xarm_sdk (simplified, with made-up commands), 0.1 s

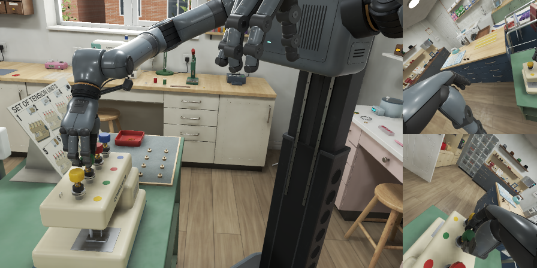R 658 -127 251, 0 0 -100, 66 75 0, 22, tips 17 27 123, 25 65 125, 6 66 125, -13 40 62. L 548 257 541, 0 0 -100, -100 0 0, 96, tips 17 13 122, 29 -106 123, 6 -107 125, -18 -107 121. Camera 858 514 597, -59 -70 -40, -78 62 6
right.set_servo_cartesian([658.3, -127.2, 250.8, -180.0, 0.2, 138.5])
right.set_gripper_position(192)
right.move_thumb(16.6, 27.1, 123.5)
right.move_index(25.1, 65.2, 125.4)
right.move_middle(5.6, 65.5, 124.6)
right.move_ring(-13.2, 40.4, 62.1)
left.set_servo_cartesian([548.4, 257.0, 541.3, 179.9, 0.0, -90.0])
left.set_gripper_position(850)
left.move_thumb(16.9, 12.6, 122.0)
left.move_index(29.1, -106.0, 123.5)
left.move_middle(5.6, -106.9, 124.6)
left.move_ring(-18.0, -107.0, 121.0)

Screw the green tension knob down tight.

right.set_servo_cartesian([658.9, -127.6, 251.6, -180.1, 0.0, 113.6])
right.set_gripper_position(61)
right.move_thumb(18.3, 41.5, 119.5)
right.move_index(24.2, 54.6, 122.6)
right.move_middle(5.6, 57.5, 121.6)
right.move_ring(-13.2, 40.4, 59.2)
left.set_servo_cartesian([548.4, 256.9, 541.6, 180.0, 0.0, -90.1])
